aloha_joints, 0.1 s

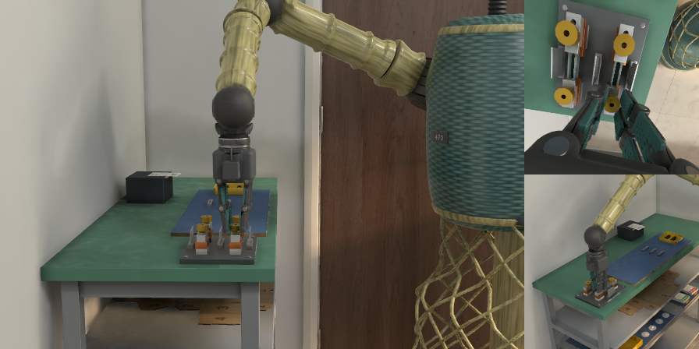R joints 116 11 51 93 -61 -59 5, 745 74 75, -1 0 -100, -87 49 1, 21. Torso joints 634. Camera 1219 1398 394, -37 -92 -16, -93 37 0
[2.029, 0.195, 0.898, 1.632, -1.071, -1.029, 0.080, 0.19, 0.634]

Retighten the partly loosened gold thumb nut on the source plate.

[2.073, 0.153, 0.828, 1.631, -1.003, -0.977, 0.527, 0.16, 0.636]
